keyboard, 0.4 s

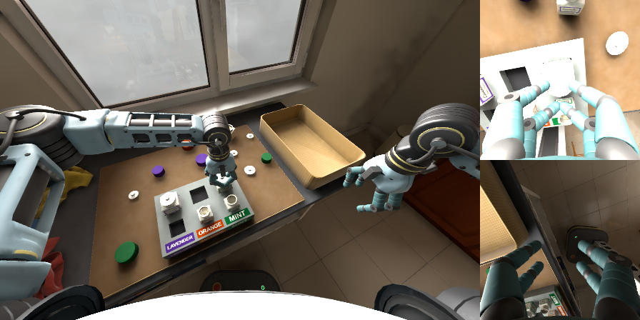R 320 388 196, 0 100 0, 9 0 -100, 53, tips 19 -35 131, 19 34 131, -19 34 131, -19 -34 131. L -59 471 294, 0 100 0, 97 0 24, 26, tips 19 19 131, 19 -23 131, -19 -6 130, -19 6 130. Base. Head 0 51. Camera 582, 0 78 63, 100 0 0

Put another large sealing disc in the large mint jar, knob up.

L> x1 thumb 0 10 1 index 0 -11 2 middle 0 -21 4 ring 0 21 4
